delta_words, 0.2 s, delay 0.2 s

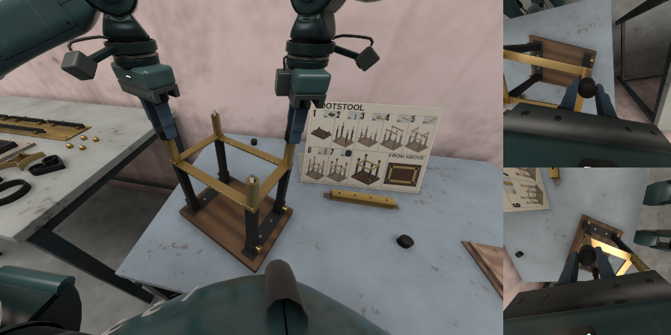R 86 180 309, 0 100 0, 0 0 -100, 31. L -183 180 320, 0 100 0, -82 0 58, 31. Base. Head 8 42. Camera 490, 0 67 74, 100 0 0

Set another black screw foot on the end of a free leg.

R up 1 tipaway 0 open 15 L down 1 tipaway 0 open 15
